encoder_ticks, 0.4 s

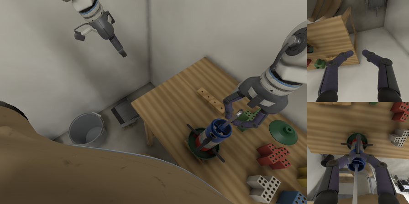R joints 130 9 -127 114 -43 29 -49, 317 -117 214, -10 5 -99, -46 -89 0, 6, tips 0 -12 145, 0 11 146. L joints 121 55 -116 114 -63 9 20, 424 301 232, 26 -22 -94, 64 77 0, 21, tips 0 19 146, 0 -19 146. Torso joints 559. Base. Head 23 60. Camera 79 28 592, 46 20 -87, 39 -92 0
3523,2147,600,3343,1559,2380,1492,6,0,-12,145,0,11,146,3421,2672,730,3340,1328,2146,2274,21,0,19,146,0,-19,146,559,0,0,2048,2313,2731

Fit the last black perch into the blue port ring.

3487,2117,593,3324,1556,2361,1503,0,0,1,139,0,-8,136,3421,2672,730,3340,1328,2146,2274,21,0,19,146,0,-19,146,559,0,0,2048,2312,2731
